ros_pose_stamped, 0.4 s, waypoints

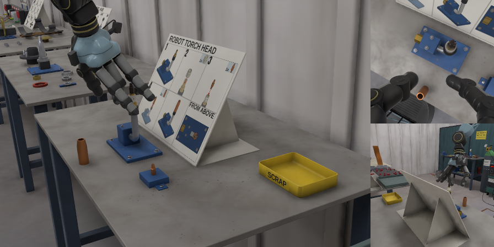R 566 -176 179, 26 25 -93, 36 -92 -15, 44, tips 0 -34 176, 30 122 159, 0 33 178, -30 125 157. Camera 195 -1247 486, 45 82 -34, 87 -50 -5
pose: {position: {x: 0.5656, y: -0.1762, z: 0.1795}, orientation: {x: -0.968, y: -0.172, z: -0.153, w: 0.103}}
gripper: {position: 0.0437}
thumb: {thumb_x: 0.0000, thumb_y: -0.0345, thumb_z: 0.1761}
index: {index_x: 0.0303, index_y: 0.1223, index_z: 0.1592}
middle: {middle_x: 0.0000, middle_y: 0.0326, middle_z: 0.1782}
ring: {ring_x: -0.0303, ring_y: 0.1246, ring_z: 0.1571}

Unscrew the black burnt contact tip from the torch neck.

pose: {position: {x: 0.6340, y: -0.1773, z: 0.2379}, orientation: {x: -1.000, y: -0.022, z: 0.001, w: -0.003}}
gripper: {position: 0.0441}
thumb: {thumb_x: 0.0000, thumb_y: -0.0344, thumb_z: 0.1762}
index: {index_x: 0.0303, index_y: 0.1249, index_z: 0.1567}
middle: {middle_x: 0.0000, middle_y: 0.0326, middle_z: 0.1778}
ring: {ring_x: -0.0303, ring_y: 0.1246, ring_z: 0.1573}
